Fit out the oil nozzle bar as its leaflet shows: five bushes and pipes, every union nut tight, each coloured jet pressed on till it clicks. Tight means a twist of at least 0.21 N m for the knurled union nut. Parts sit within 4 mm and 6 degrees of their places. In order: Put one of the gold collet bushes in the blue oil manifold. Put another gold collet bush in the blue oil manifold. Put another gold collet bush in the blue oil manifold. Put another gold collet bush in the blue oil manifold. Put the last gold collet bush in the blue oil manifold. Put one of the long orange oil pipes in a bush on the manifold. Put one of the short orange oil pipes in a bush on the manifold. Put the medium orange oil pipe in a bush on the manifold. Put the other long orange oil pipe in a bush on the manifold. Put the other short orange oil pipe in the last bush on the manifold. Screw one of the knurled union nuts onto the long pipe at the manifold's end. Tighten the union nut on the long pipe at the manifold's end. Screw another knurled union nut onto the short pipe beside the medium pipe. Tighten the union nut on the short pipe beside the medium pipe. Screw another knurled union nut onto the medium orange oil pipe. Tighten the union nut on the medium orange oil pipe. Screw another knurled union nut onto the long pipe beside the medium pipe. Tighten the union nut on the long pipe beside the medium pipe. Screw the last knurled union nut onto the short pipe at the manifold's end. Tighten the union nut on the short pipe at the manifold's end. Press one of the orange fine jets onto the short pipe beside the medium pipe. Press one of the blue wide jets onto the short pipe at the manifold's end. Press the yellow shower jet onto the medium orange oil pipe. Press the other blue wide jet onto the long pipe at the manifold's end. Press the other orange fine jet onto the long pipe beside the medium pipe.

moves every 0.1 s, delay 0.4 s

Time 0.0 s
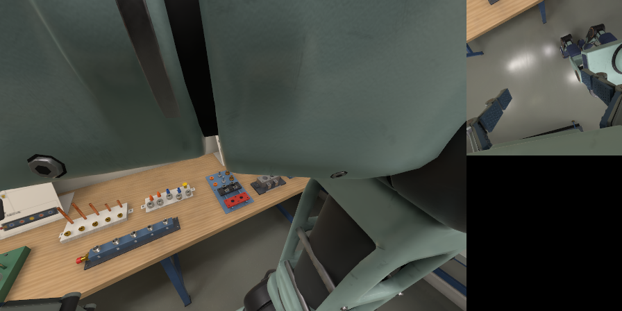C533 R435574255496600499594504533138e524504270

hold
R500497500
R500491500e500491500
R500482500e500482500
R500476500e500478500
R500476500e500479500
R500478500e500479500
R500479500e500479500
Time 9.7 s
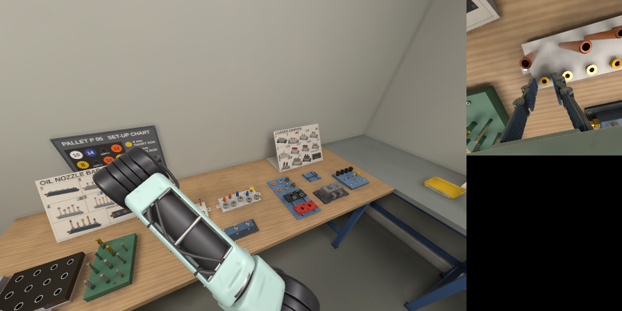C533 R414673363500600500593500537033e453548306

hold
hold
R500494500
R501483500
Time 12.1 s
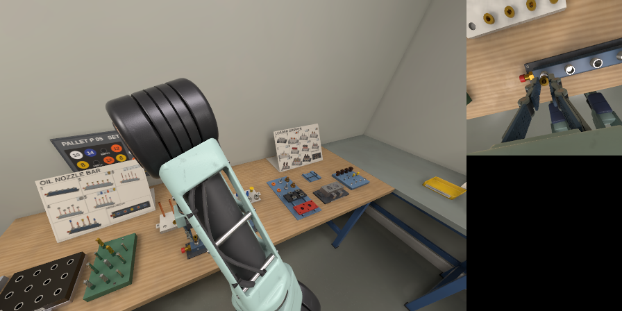C533 R459659340500600500593500537019e480518294

R500507500
R500507500
R500507500
R500505500
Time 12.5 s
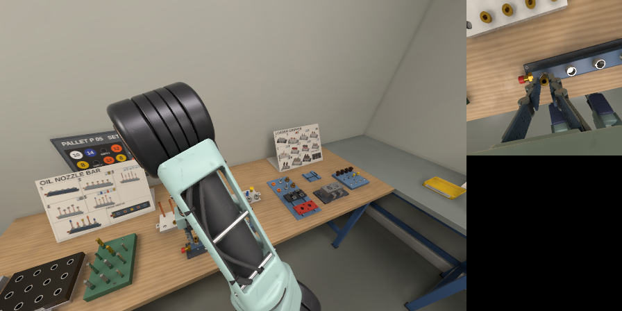C533 R459662340500600500593500537019e479519295

hold
hold
R500501500500500500514
hold
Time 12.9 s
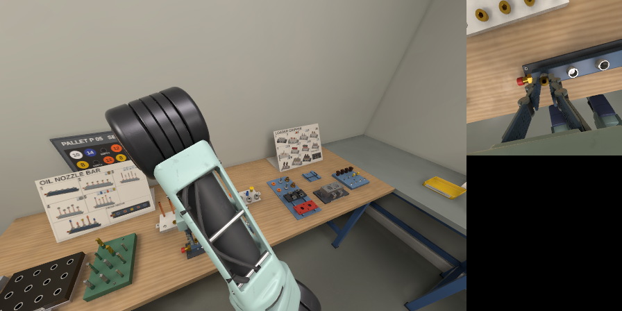C533 R459665340500600500593500537019e477520296

hold
hold
hold
hold
R498494501
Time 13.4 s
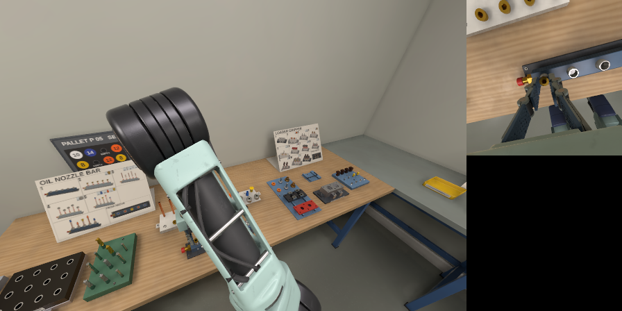C533 R459665340500600500593500537025e477521297

R496484503
R487481511
R473486522
R463496531
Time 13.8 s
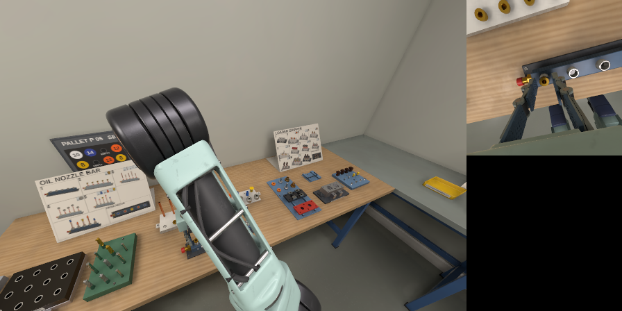C533 R459665340500600500593500537033e477521297

R458503534
R459509533
R459513534
R462517531
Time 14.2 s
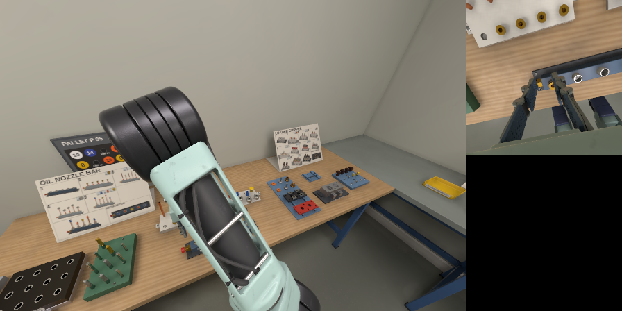C533 R450658347500600500593500537033e476520295

R468520525e478532516
R479521517
R491521508
R499516502
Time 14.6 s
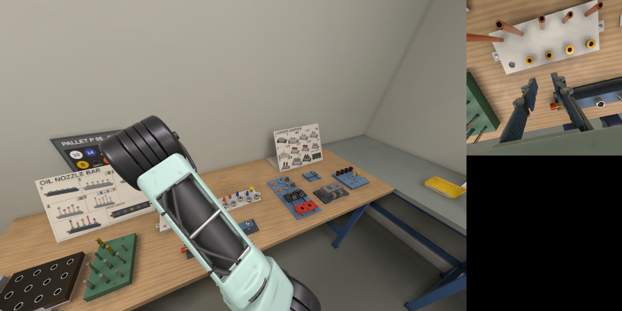C533 R433663362501600499593500537033e465532303

R501508500
hold
R500500500
hold
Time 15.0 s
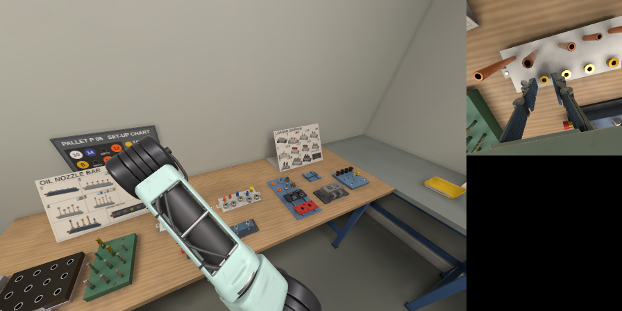C533 R425671367500600499593500537033e458544309

R500500500500500500467
hold
hold
hold
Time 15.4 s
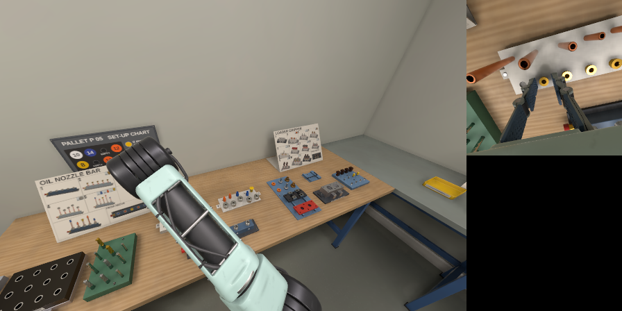C533 R426673367500600500593500537033e458545310

hold
hold
R500494500
R502483499
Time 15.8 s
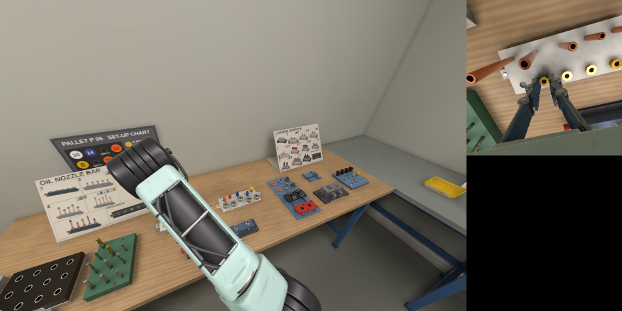C533 R426673367500600500593500537020e458545310

R512475495
R529474489
R542478484
R548484482
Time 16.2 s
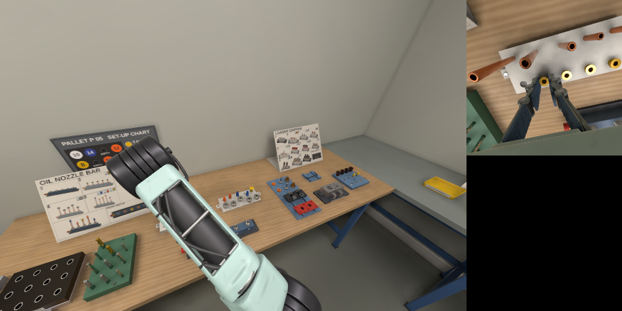C533 R426671367500600500593500537019e458544309

R551489480
R552493479
R552496477
R551498476
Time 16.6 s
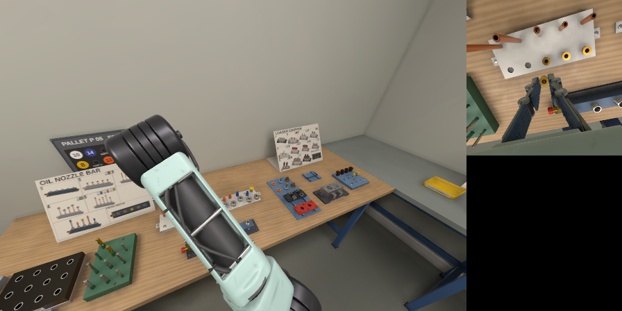C533 R439661362499600501593501537019e466532305

R544501478
R532504482
R518505488
R507503494
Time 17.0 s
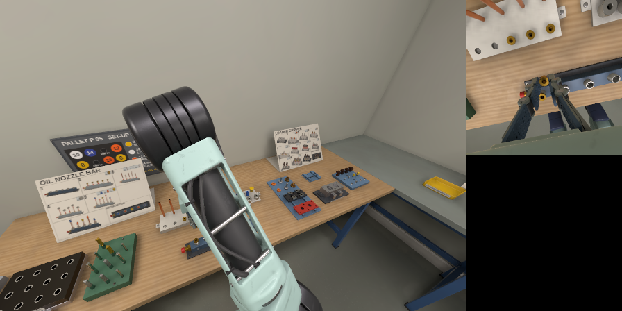C533 R461658353499600500593501537019e479521300

hold
hold
hold
R500503500
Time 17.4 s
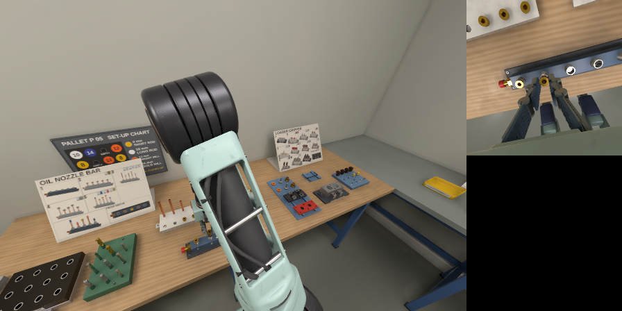C533 R473659346500600500593500537019e486516298

R500506500
R500507500
R500507500
R500507500
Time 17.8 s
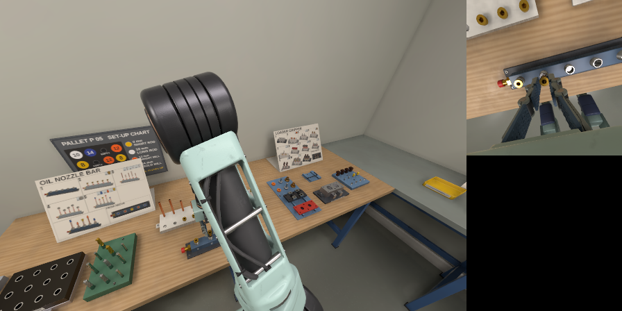C533 R473659346500600500593500537019e486517298

R500508500
R500508500
R500506500
hold
